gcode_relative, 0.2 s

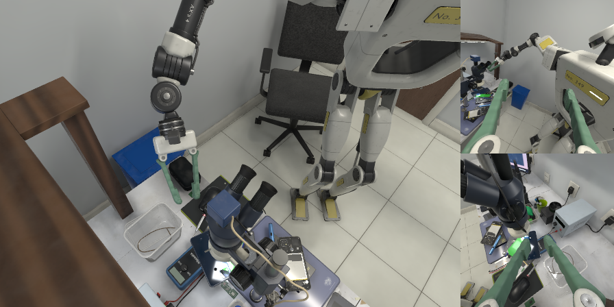R 503 -717 293, 71 22 -67, 38 -92 9, 30. L 416 48 634, -50 -85 -16, -87 48 12, 124. Camera 857 -642 960, -59 5 -81, 0 100 5

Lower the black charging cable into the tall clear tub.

T1 G91 G1 X-2.3 Y13.4 Z16.1 A-0.9 B-0.5 C7.1 S30.4
T2 G91 G1 X0.0 Y0.1 Z0.0
